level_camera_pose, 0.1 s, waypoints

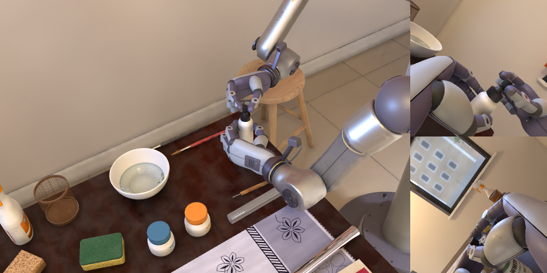R 43 740 820, -4 -4 -100, -100 -2 4, 0, tips 17 36 137, 24 64 138, 6 36 98, -11 31 88. L 44 796 808, 4 20 98, 100 5 -5, 30, tips 17 -27 136, 25 -75 137, 5 -74 138, -14 -72 134. Camera 901, -5 71 70, 100 7 0
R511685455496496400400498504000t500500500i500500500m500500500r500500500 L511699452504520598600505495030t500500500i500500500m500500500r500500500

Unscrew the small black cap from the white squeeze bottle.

R511685455496497400400498504006t500495500i501505500m500499499r500500499 L511699452504519598600506495016t500469489i500513497m500514494r500505499
